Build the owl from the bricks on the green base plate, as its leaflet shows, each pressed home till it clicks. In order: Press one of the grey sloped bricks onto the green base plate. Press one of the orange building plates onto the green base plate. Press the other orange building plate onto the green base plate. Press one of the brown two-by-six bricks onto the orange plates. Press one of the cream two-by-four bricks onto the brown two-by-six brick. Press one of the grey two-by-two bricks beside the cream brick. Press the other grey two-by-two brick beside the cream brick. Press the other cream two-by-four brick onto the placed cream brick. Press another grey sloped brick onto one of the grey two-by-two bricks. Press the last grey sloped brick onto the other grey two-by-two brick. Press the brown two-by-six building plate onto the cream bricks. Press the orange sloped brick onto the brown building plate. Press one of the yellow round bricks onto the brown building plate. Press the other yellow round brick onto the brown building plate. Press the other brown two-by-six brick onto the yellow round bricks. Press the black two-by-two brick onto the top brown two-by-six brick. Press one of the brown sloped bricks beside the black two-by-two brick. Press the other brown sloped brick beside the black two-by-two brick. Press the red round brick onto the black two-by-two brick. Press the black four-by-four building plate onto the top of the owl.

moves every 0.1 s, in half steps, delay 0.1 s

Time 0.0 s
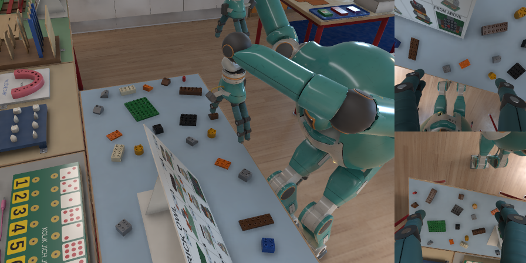C541 R533626513500600499555499416126t500425646i512574647m488574647e560591579 L528651434500600500445500583126t500575645i512426647m488426647e586605389

hold
R500496500e491504501 L500496500
R501484502e473506504 L500484500e498494501
R501472502e466498504 L501468502e498486501
R501460502498500501500e472484503 L501458502498500501500e500474503
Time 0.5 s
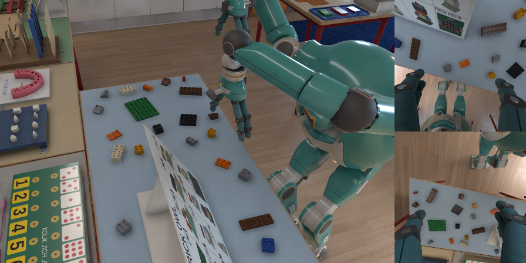C541 R534623513500600499555499416126t500425646i512574647m488574647e555591580 L528647435500600500445500583126t500575645i512426647m488426647e586603389

R501450502e483470500 L500448500e502464506
R501444502e493458497 L500442500e504458509
R500446500501500502500e500454497 L500448500500500500500e506458508
R500458500e502456499 L500458500e506462505
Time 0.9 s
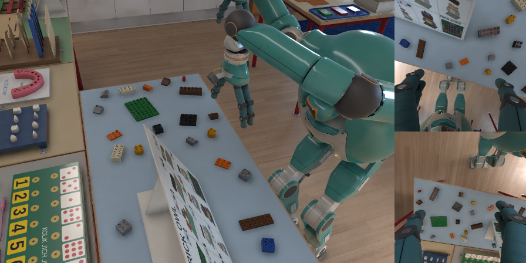C541 R534611513499600499555499416126t500425646i512574647m488574647e554583580 L529635435499600499445500583126t500575645i512426647m488426647e587594391

R502462499e504456502 L500460500e506462505
R502456499e510452503 L501456502e507458507
R501458502498500501500e511452505 L501458502498500501500e509458509
R501460502e513450505 L500460500e509458509
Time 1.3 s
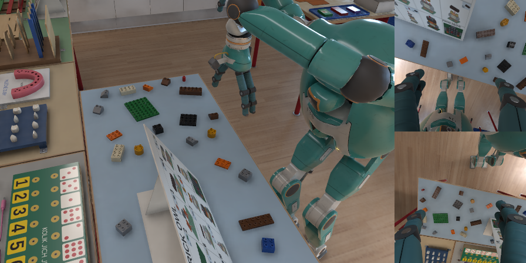C541 R534602513498600499555500416126t500425646i512574647m488574647e555572580 L529625435499600498445501583126t500575645i512426647m488426647e588585393

R500460500e515446504 L500460500e510458510
R500458497e517440500 L500458500e511458512
R500462497e520438500 L500462500e512460516
R498472497500500497500e522438499 L500476500502500499500e512466516
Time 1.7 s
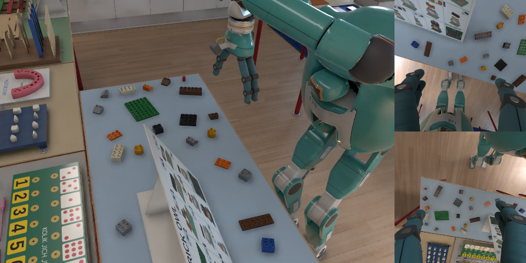C541 R534593513498600498555500416126t500425646i512574647m488574647e559559580 L529616435498600498445501583126t500575645i512426647m488426647e591575396

R496486498e516448498 L496492498503500498500e510478515
R493500497500500497500e503476498 L496506498e503496508
Re496498498
R499502498500500500500 L499504498
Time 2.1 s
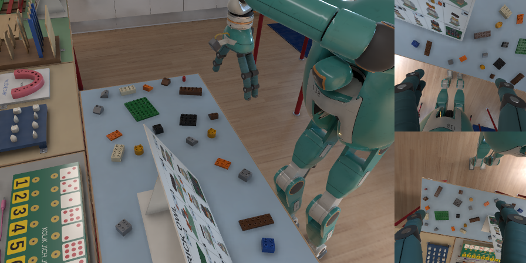C541 R533592513501600500555499416126t500425646i512574647m488574647e561552580 L528617434500600500445500584126t500575645i512426647m488426647e592574398

hold
hold
hold
R497498502
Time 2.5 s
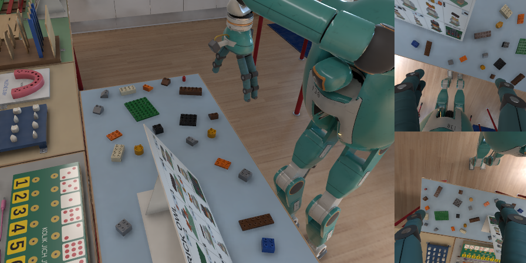C541 R533592513500600499555499416126t500425646i512574647m488574647e561553580 L528616434500600500445500584126t500575645i512426647m488426647e592573398

R491502504497502500500
R485506506494504499500
R477510509493506500500e492520513
R469514512492506499500e492524516
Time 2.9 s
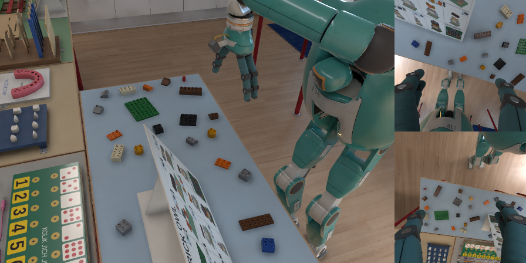C541 R530593514500600496552496415126t500425646i512574647m488574647e559556582 L528616434500600500445500584126t500575645i512426647m488426647e592573398

R464520511489508498500e487530519
R458528510488508496500e482538520
R454536511488508496500e478544518
R450544509488508496500e473552517
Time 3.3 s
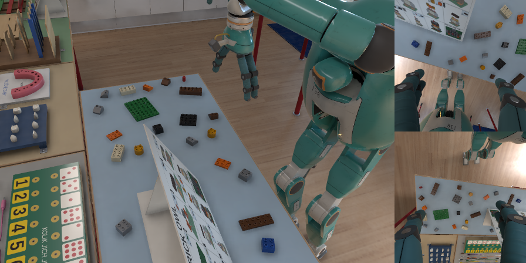C541 R521600516503599487547487413126t500425646i512574647m488574647e555564586 L528616434500600500445500584126t500575645i512426647m488426647e592574398

R448550503487508495500e468556513
R448560496488506494500e465556506
R448570486489504495500e460560499
R451576476491502494500e457560491
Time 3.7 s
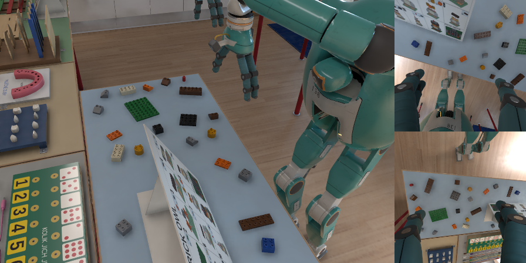C541 R510613515506597478542477412126t500425646i512574647m488574647e547577587 L528616434500600500445500583126t500575645i512426647m488426647e592573398

R456578465494498495500e456556483
R464584457497494495500e450560472
R470586448498492497500e450556464
R476586439500490497500e453544455
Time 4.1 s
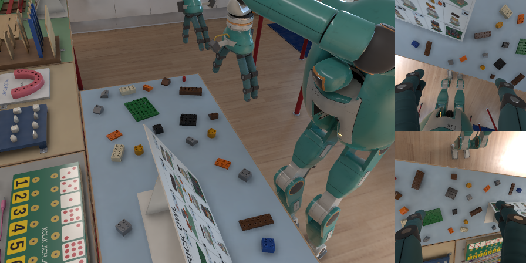C541 R501631506511596474545472415126t500425646i512574647m488574647e536590581 L528616434499600499445500584126t500575645i512426647m488426647e592573398

R486586432503486498500e454542449
R493578429506484501500e457532443
R498578428508482504500e458526434
R501566428507482507500e465518437 L501496502500500500500
